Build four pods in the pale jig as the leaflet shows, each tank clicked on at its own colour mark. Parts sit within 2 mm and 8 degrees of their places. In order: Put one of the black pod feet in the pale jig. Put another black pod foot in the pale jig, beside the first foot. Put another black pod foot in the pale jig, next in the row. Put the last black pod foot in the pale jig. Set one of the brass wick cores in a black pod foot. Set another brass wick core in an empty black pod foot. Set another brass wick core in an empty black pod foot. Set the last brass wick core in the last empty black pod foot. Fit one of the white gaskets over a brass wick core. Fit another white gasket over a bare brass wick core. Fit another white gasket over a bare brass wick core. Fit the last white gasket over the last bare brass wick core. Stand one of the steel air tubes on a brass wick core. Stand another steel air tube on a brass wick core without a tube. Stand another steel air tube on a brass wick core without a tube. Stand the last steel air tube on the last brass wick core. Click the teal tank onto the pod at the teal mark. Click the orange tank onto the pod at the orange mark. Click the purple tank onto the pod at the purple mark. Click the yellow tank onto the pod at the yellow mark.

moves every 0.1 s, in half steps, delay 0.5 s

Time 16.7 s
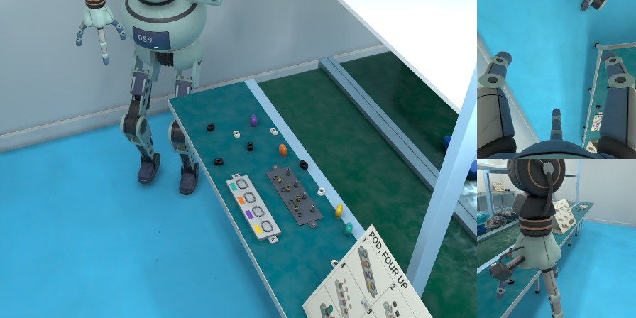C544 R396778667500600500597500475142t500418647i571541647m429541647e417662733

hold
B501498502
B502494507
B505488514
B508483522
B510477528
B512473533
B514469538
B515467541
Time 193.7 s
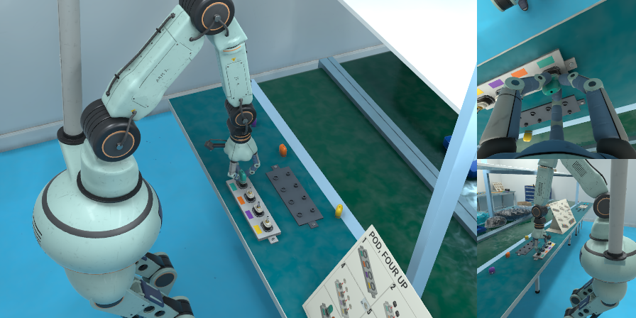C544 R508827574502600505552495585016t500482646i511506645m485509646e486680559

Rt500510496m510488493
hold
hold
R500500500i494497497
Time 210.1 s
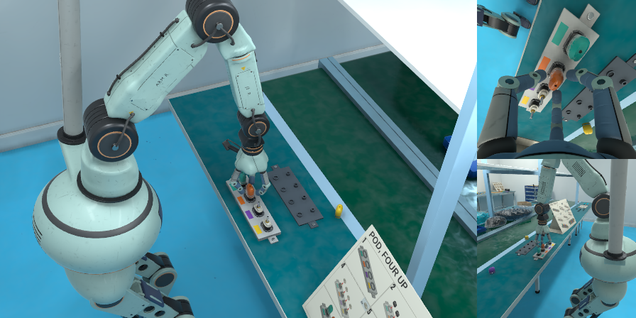C544 R515825558500600500592500538037t500473647i523513647m478514647e489680551

R505500575500508500500
R505500593502510501500
R506500606502510501500
R506500609500510500500
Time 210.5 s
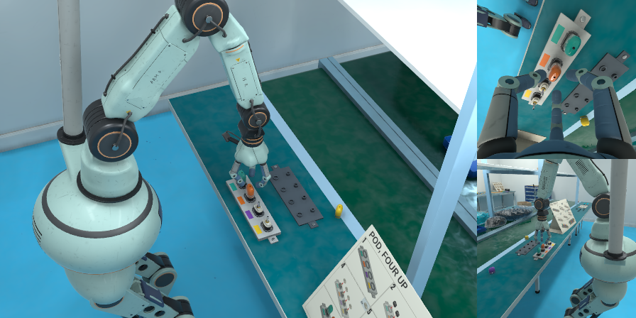C544 R515819560500600500593500537037t500473647i523513647m478513646e484675550

R506500612500512500500
R506500609503512500500
R505502611503512500500
R506500612503510500500
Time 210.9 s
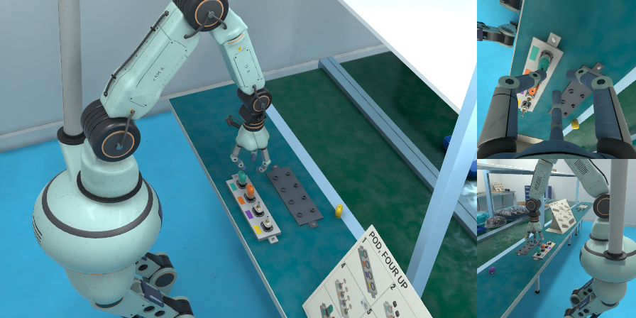C544 R516818577500600500595500531037t500473647i523513647m477513646e483677557

R507500610503510500500
R506500612500512500500
R505504611500512500500
R506512606503510500500
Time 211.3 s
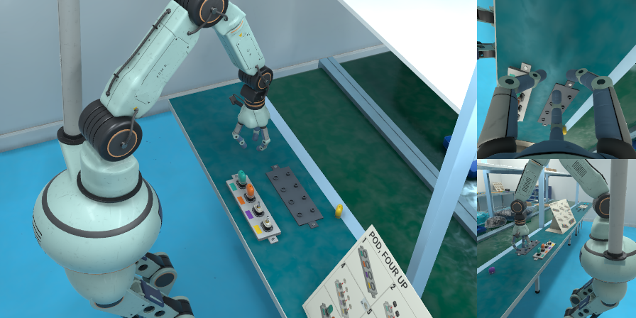C544 R517818601500600499597500523037t500473647i523513647m477513646e482682569

R505522593503510500500
R506528576501508498500
R503528551501506498500
R502524527
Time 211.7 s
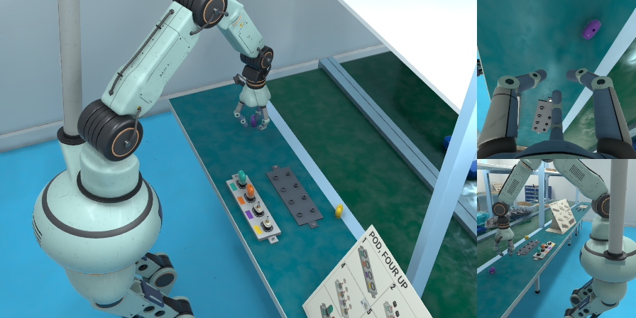C544 R519819625500600499599500514037t500473647i523513647m477513646e481689580

R500514510
R500506503
hold
hold
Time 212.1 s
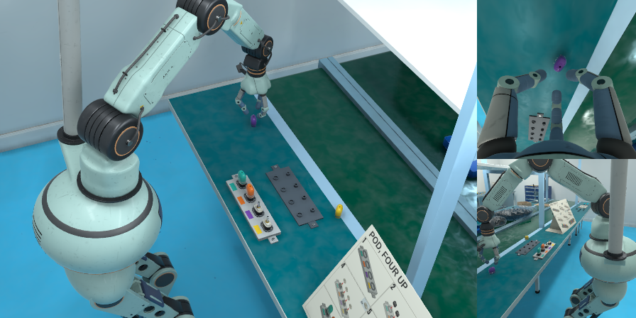C544 R520823644500600499600500507037t500473647i523513647m477513646e481701591

hold
hold
R500502500500498500500
R500508500
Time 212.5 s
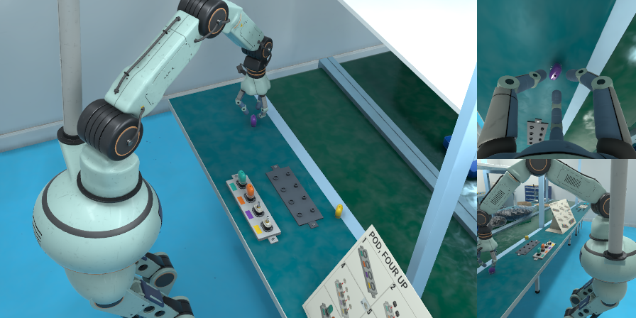C544 R520826646500600499600500507037t500473647i523513647m477513646e482705594

R500514500500498500500
R500520500
R500524500
R501526498
R500524500
R500518500
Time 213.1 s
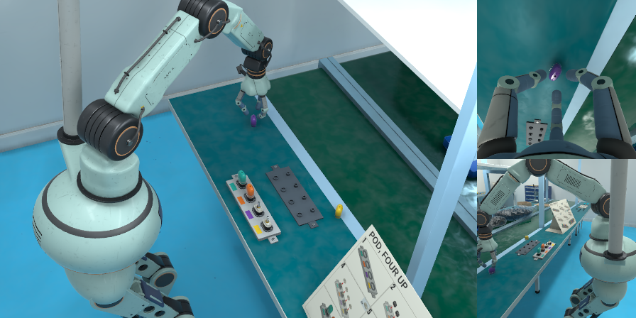C544 R520827646500600500600500507037t500473647i523513647m477513646e482705594

R500512500
R500506500
hold
hold
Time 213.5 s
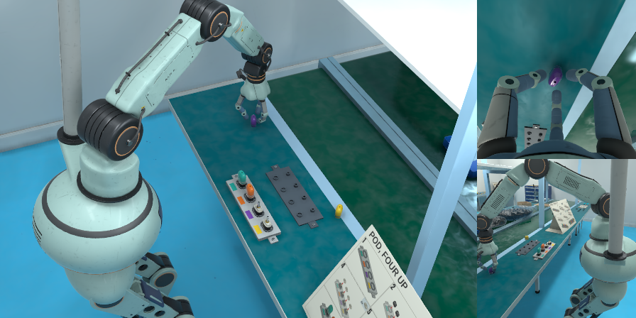C544 R520832646500600499600500508037t500473647i523513647m477513646e483709595

Rt500506500i495497500m503498501
hold
Rt500506500i495497500m504497500
Rt500506500i495497500m505497500
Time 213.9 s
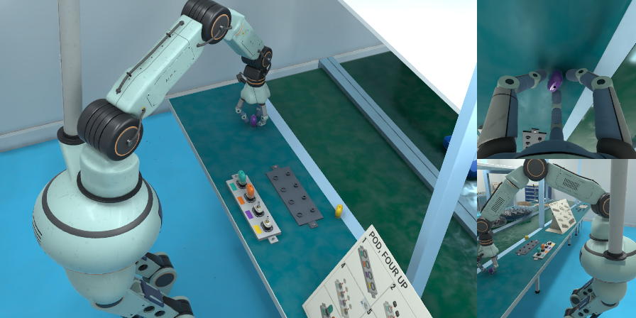C544 R520835646500600500600500508037t500473647i523513647m477513646e483711596

Rt500506500i495497500m505497500
Rt500504500i495497500m505497500
Rt500504498i495497498m504497498
Rt500507496i492495495m508495495
hold
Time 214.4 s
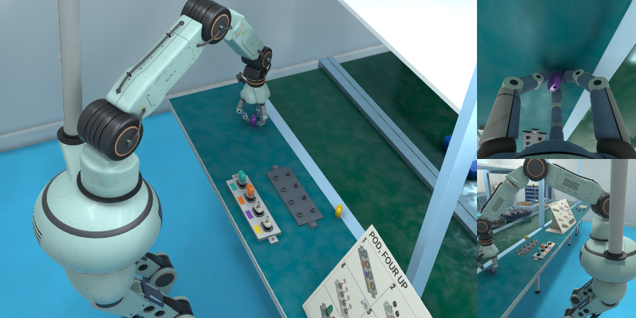C544 R520835646500600500600500508027t500479647i518510647m480512647e483711596

hold
Rm506496497
hold
hold
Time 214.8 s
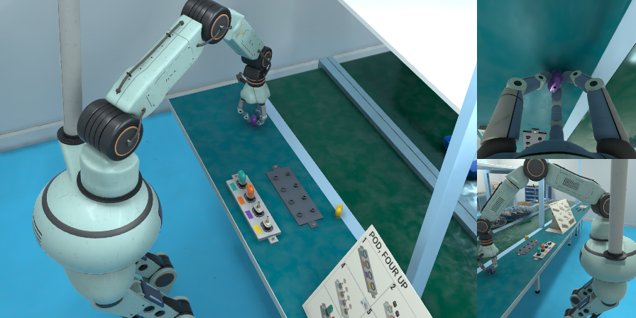C544 R520834646500600500600500508022t500482648i516509648m483510648e483710596

R500488500
R500476497
R500460487500498500500
R501448473500496500500
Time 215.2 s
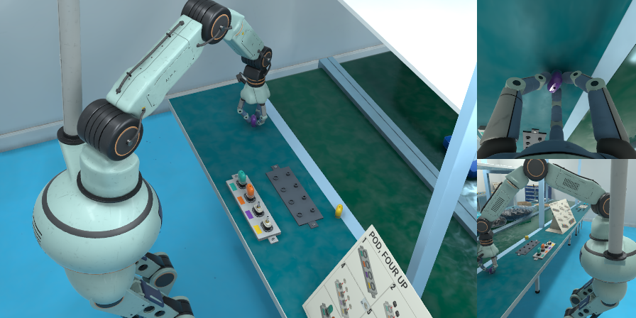C544 R520835646500600500600500508021t500482647i515509647m483510646e483711596

R501442450500496500500
R501444424499494502500
R500454406499492502500t500506497i494495497m506495497
R500466396500490500500
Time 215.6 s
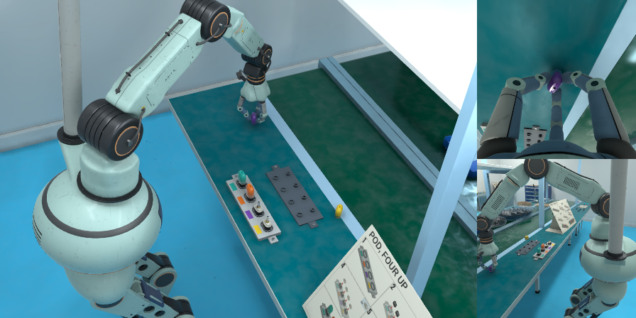C544 R520831646500600500600500508021t500482647i515509647m483510647e483709595

R501482392499490502500
R503494390499490502500
R501500392499490502500
R500500393497490500500
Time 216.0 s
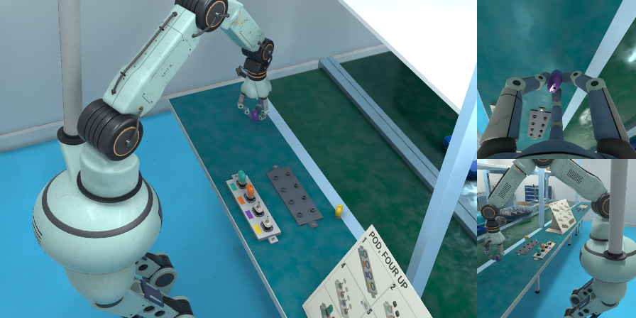C544 R520819633500600500599500513021t500482647i515509647m483510647e481696587

R501500392497490500500
R501500392498490499500
R503500390500490500500
R501500392499490502500
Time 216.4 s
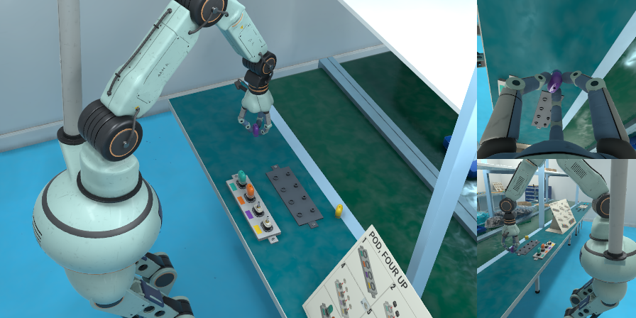C544 R520816610500600501598500520021t500482647i515509647m483510646e481685574

R500500393497490500500
R500500393498490499500i495494497
R502500394498492499500
R502502400497492500500
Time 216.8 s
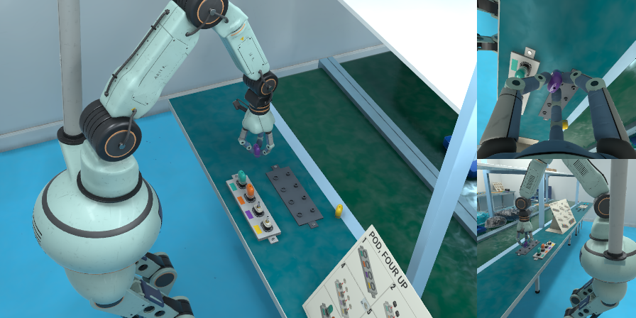C544 R520816586500600501596499527021t500482647i515509647m483510646e482679563

R501508414497492500500
R501512434499494502500
R501514460
R502512481498498499500
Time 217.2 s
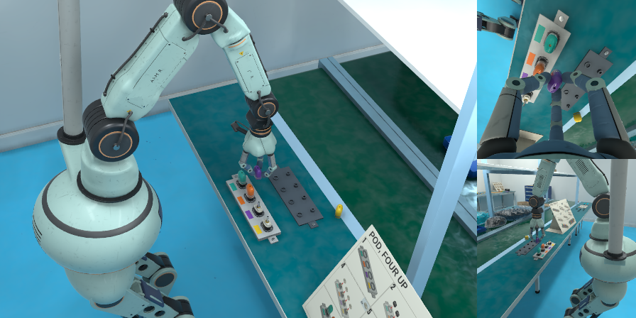C544 R521816563500600501594499534021t500482647i516508647m483510646e483675552

hold
R498502499
hold
hold
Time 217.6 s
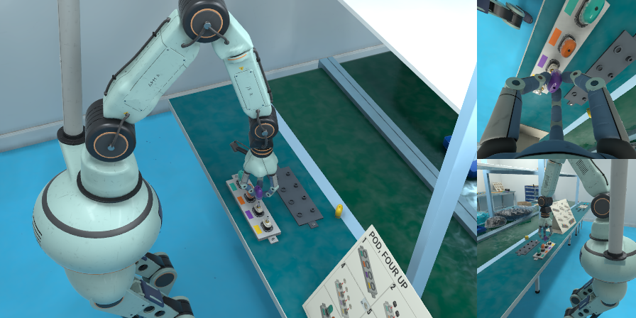C544 R521817546500600500592500539021t500481647i516508647m483510646e485675543

R502502501500504500500
R502506501500506500500
R500512500500506500500
R500516500500504500500
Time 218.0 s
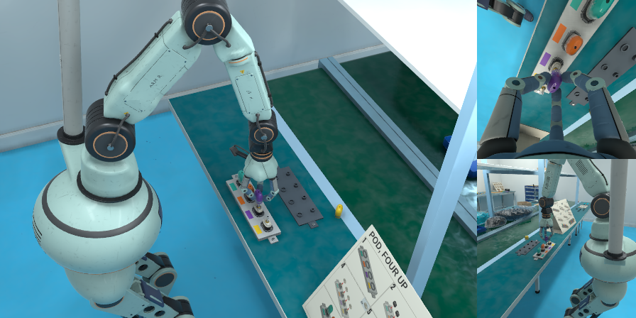C544 R521819544500600500592500540021t500481647i516508647m483510646e486676542

R500520500
R500522500500502500500
R500522500
R500520500
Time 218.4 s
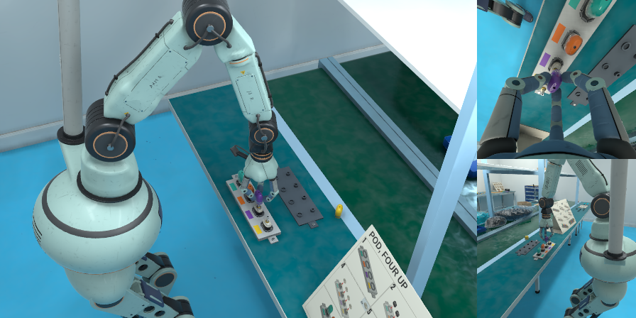C544 R521820545500600500593500537021t500481647i516508647m483510646e487676542

R500516500
R502510501
hold
hold
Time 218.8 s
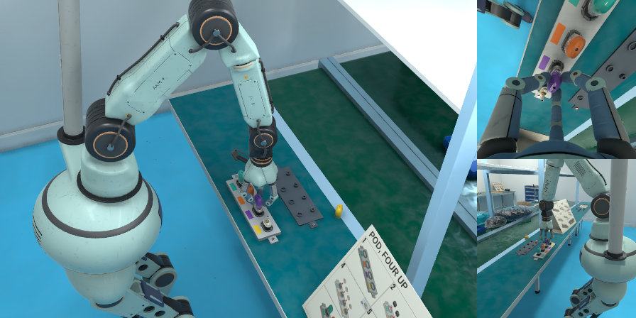C544 R521824544500600500594500535021t500481647i516508647m483510646e490679543

R498500499i494496497m505495497
hold
hold
hold
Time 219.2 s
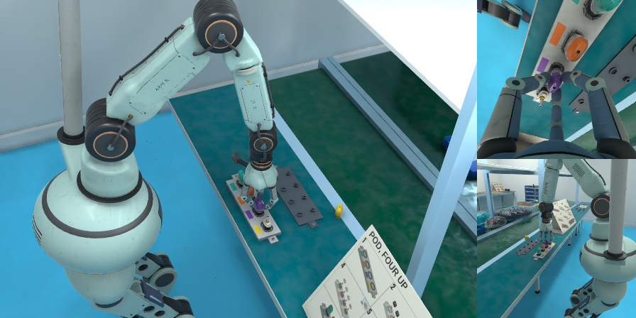C544 R521827545500600500594500535021t500481647i516508647m483510646e493682543

R500502500
R500504500t500510496i491493495m509493495
R500506500t500512495i488491493m512491494
R500508500
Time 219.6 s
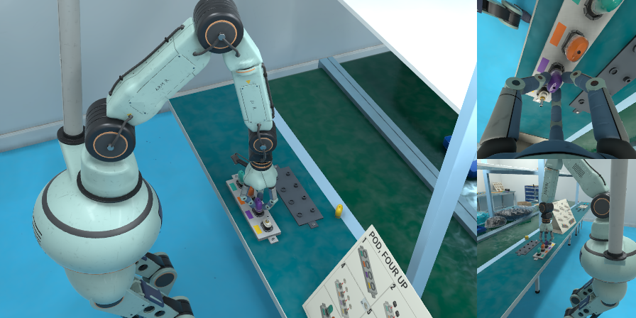C544 R521827544500600500594500535021t500481647i516509647m483509646e493682543

R500510500
R500512500
R500514500
R500514500
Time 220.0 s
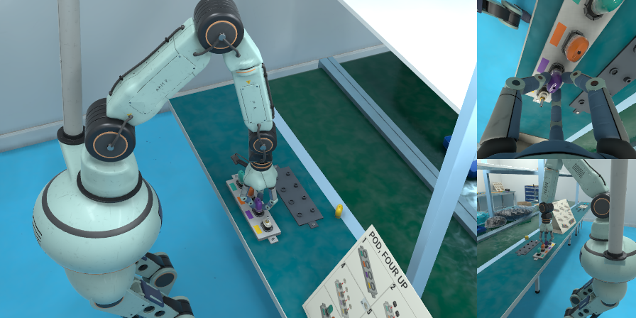C544 R521827544500600500594500535020t500482647i515508646m483509646e493682543

R500514500
Ri487493494m513492494
hold
hold
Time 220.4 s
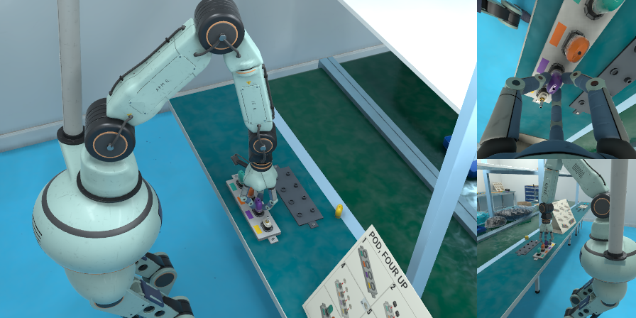C544 R521828545500600500594500535019t500482646i515509646m484509646e494682543

R500506500
R500500500i490490494m511491494
R500496500
R500494500
R500494500
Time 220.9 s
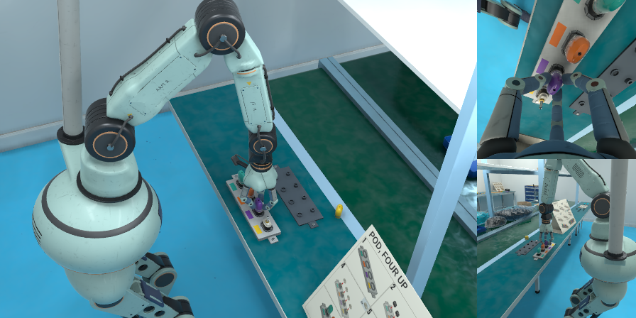C544 R521829545500600500594500535018t500482646i513510645m486510646e494683543

R500496500
R500498500m509491495
hold
hold
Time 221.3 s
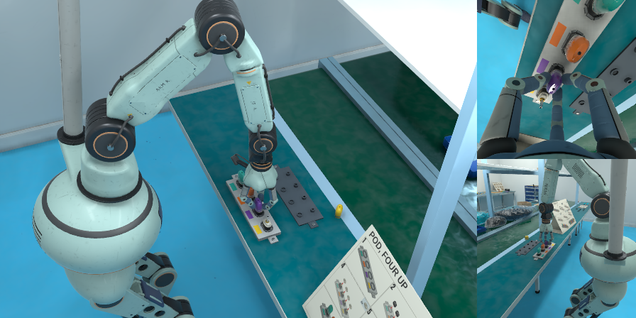C544 R521828545500600500594500535018t500481647i513509645m486510646e494682543

hold
R500502500
R500504500
R501504498
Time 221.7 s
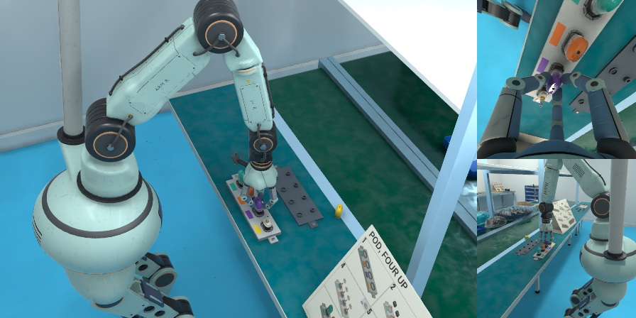C544 R521827545500600500594500535019t500481647i513509645m486510646e493682543

R501504498i491490494m510491494
hold
hold
hold
Rt500507497i495495497m505495497
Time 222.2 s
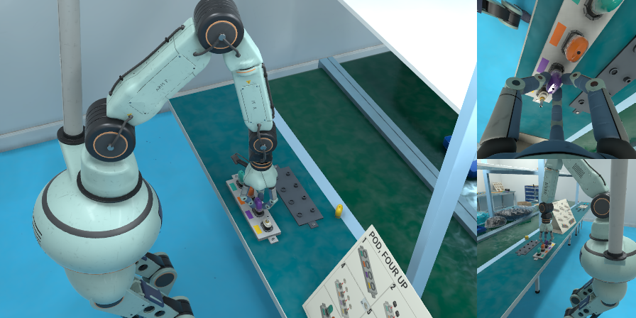C544 R521827545500600500594500535019t500481647i513509645m485510646e493682543

Rt500501500i499500500m500500501
Rt500498500i502501500m498501500
Rt500496500i503502500m496502500
Rt500493499i507503500m493503499
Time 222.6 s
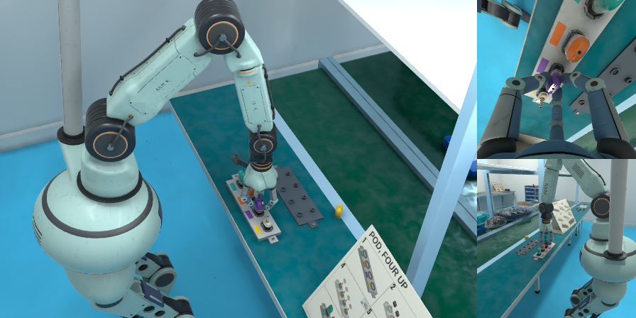C544 R521828544500600500594500535019t500481647i513509645m486510646e494682543

Ri507503500m493503500
Ri506502501m496502501
Rt500499500
R500496500
R498486499t500501500
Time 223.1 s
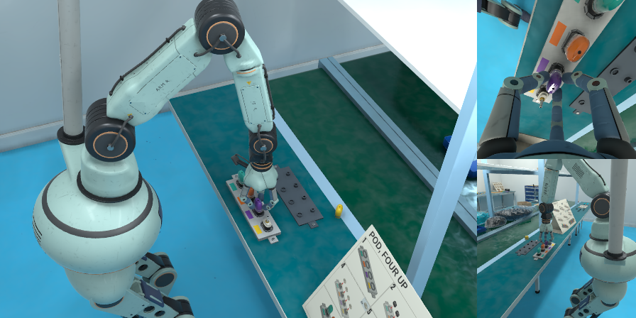C544 R521828544500600500594500535025t500478647i516510646m483511646e494682543

R497474500
R499464502
R503462500
R506470499
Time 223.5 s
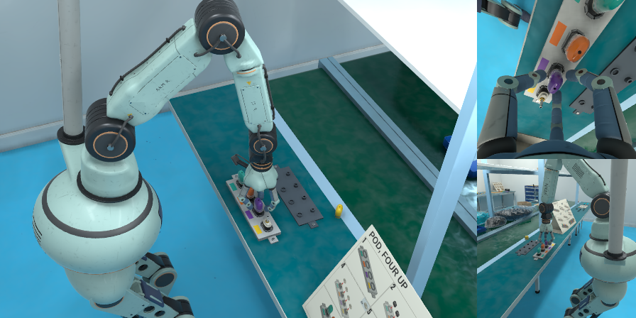C544 R521828544500600500594500535037t500473646i523513647m477514647e494682543

R518484499500506500500
R538494500500514500500
R561500500500520500500
R583500501500526500500
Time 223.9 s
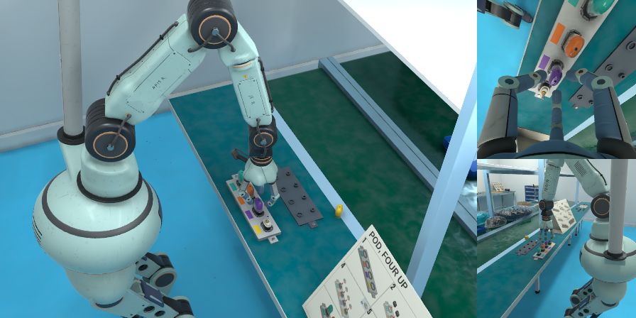C544 R521822545500600500594500535036t500474646i523513647m478514647e490678543

R597500503500532500500
R606500502500534500500
R604500500500534500500
R607500500500536500500
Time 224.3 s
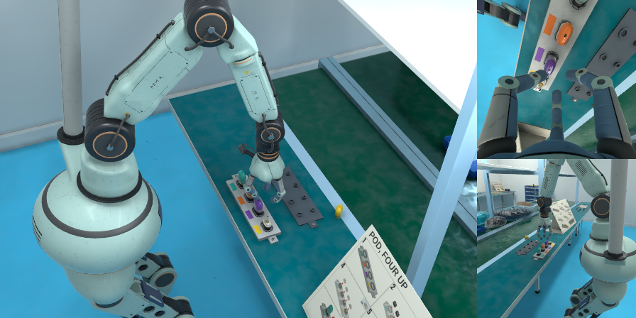C544 R527818544500600500596500529036t500474646i523513647m478514647e488677542

R604506500501536498500
R601514501500534497500
R588522501500528497500
R573528501501524498500
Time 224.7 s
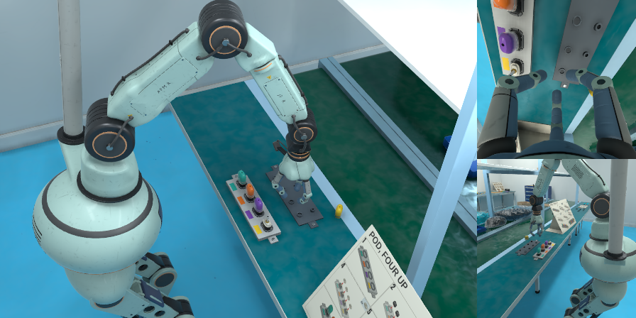C544 R548818545500600500600500505036t500474646i523513647m478514647e495684541

R550528501501516498500
R527524501500508497500
R510514500500504497500
hold
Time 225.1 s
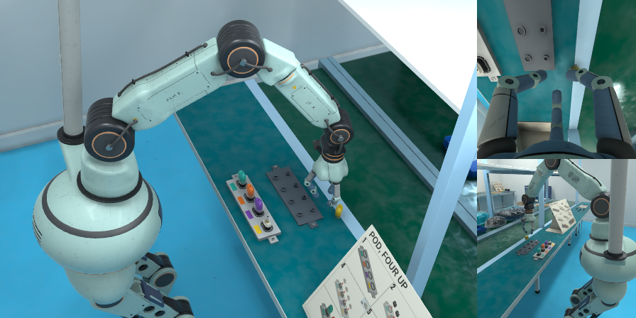C544 R570820545499600500598501480036t500474646i523513647m478514647e505696541

R500502500
hold
hold
R500500500500496500500
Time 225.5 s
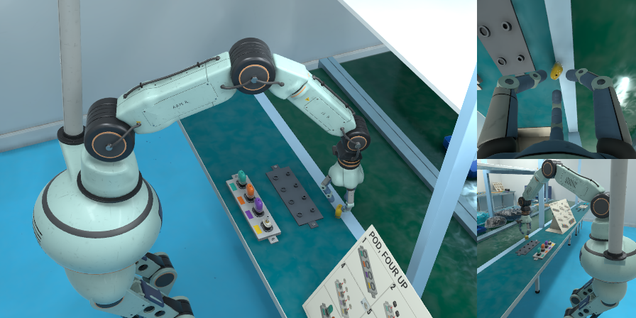C544 R579826545500600500595500469036t500474646i523513647m478514647e512708541

R500500500500492500500
R500502500500488500500
R500504500500486500500
R500510500
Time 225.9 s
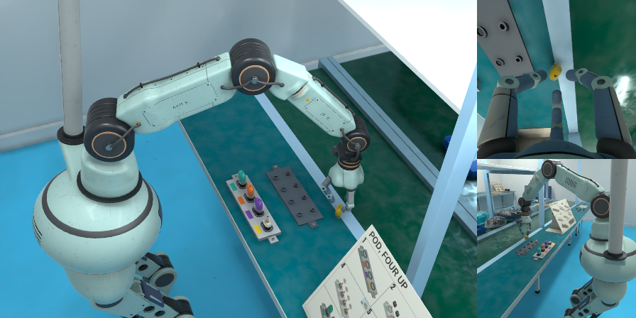C544 R579826545500600500595500469036t500474646i523513647m478514647e512708541

R501518498500496500500
R502522501
R502522501
R500522500
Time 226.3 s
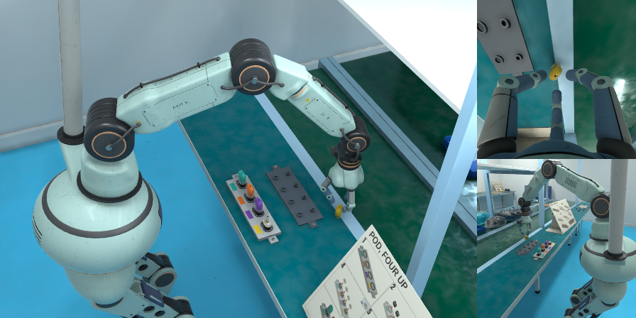C544 R579826545500600500597500476036t500474646i523513647m478514647e512708541

R498522499
R500516500
R500510500
R500506500
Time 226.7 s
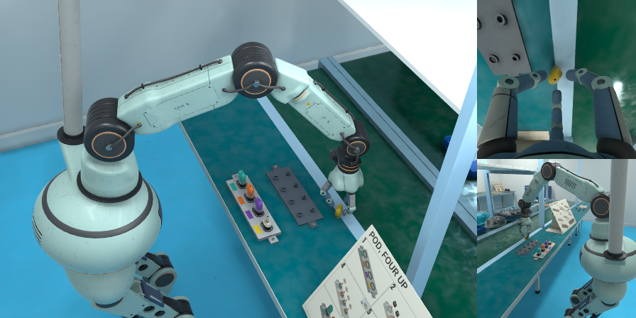C544 R580830545500600500598500479036t500474646i523513647m478514647e513710541

hold
hold
hold
Rt500504500i495498500m505497500
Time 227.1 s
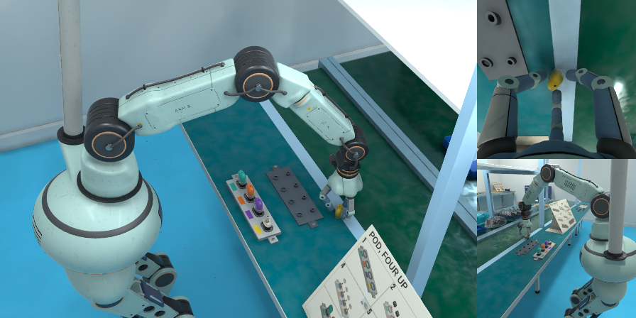C544 R580834545500600500598500479036t500474646i523513647m478514647e514713541

hold
Rt500504500i495497500m505497500
Rt500504500i495497500m505496500
Rt500504500i495497500m505497500
Rt500504501i495497500m505497500
Rt500502499i497498498m504498498
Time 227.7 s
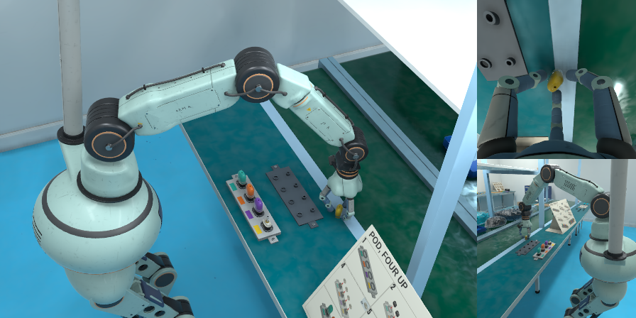C544 R579835545500600500598500479034t500475646i522513647m478513647e514714541

Rt500505497i493496495m507495495
hold
Ri494496497m505496497
Ri495496498
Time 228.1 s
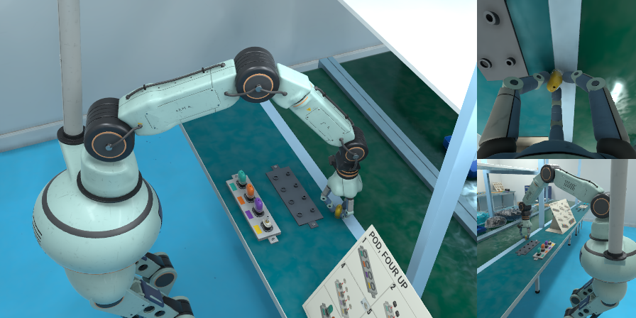C544 R580835545500600500598500479023t500480647i516510647m484510647e514714541

hold
hold
R500488500
R498476499
